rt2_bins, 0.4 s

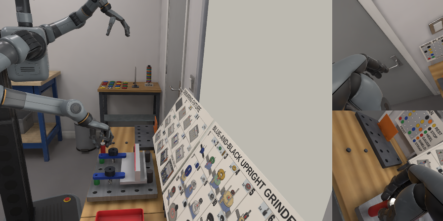R 318 -409 910, 6 -13 -99, 98 22 3, 17, tips 17 31 123, 25 61 124, 6 67 125, -14 43 56. L 512 33 1384, 0 0 -100, -100 0 0, 96, tips 17 13 122, 29 -106 123, 6 -107 125, -18 -107 121. Base. Camera 159 -1385 1412, 41 85 -32, 91 -42 4

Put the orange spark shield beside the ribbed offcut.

0 155 144 157 130 129 118 180 128 124 128 129 133 128 128 130 128 128 126 134 128 128 128 128 128 128 0 128 128 128 128 128 128 128 128 128 128 128 128 128 128 128
